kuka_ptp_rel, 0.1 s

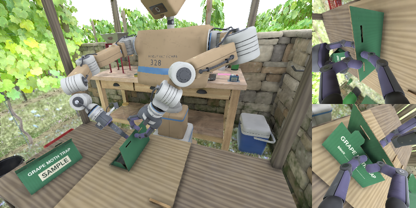R joints 77 19 -86 56 -61 31 75, 458 -64 87, -14 71 -69, 62 61 50, 0, tips 0 0 146, 0 11 108. L joints 93 11 -110 75 -37 21 73, 456 -14 114, 0 -59 -81, 1 81 -59, 0, tips 0 0 146, 0 -11 108. Torso joints 545. Base. Camera 849 259 469, -82 -37 -43, -39 92 -6

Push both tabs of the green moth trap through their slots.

R: PTP_REL {A1 0.10, A2 0.21, A3 -0.02, A4 0.04, A5 -0.14, A6 0.15, A7 -0.13}
L: PTP_REL {A1 -0.14, A2 -0.36, A3 0.05, A4 -0.25, A5 0.01, A6 -0.12, A7 0.08}
